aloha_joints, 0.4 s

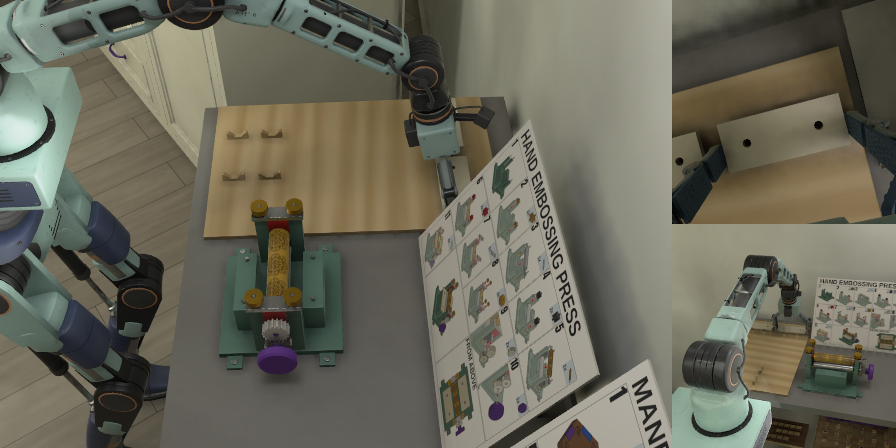R joints 0 67 0 53 0 46 0, 761 -2 21, 24 0 -97, 0 -100 0, 138. Torso joints 418. Base. Camera 575 -966 1046, -1 65 -76, 100 -2 -3
[0.005, 1.174, 0.002, 0.928, 0.003, 0.801, -0.006, 1.00, 0.418, 0.000, 0.000, 0.000]

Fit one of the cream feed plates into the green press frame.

[0.005, 1.179, 0.002, 0.924, 0.003, 0.800, -0.006, 0.90, 0.418, 0.000, 0.000, 0.000]
